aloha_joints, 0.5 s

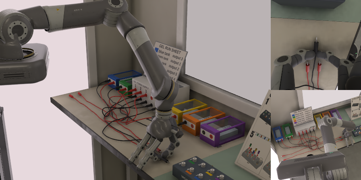R joints -21 83 -52 94 65 61 72, 572 -174 784, -4 -2 -100, -90 -43 4, 2, tips 0 -14 158, 30 125 157, 0 11 160, -30 121 160. Torso joints 888. Base. Camera 293 -1493 1590, 13 92 -36, 99 -14 -1
[-0.364, 1.445, -0.912, 1.644, 1.129, 1.057, 1.250, 0.01, 0.000, -0.014, 0.158, 0.030, 0.125, 0.157, 0.000, 0.011, 0.160, -0.030, 0.121, 0.160, 0.888, 0.000, 0.000, 0.000]

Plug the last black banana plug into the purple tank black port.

[-0.373, 1.413, -0.926, 1.667, 1.101, 1.072, 1.250, 0.00, 0.000, -0.012, 0.156, 0.030, 0.113, 0.166, 0.000, 0.005, 0.157, -0.030, 0.115, 0.165, 0.888, 0.000, 0.000, 0.000]
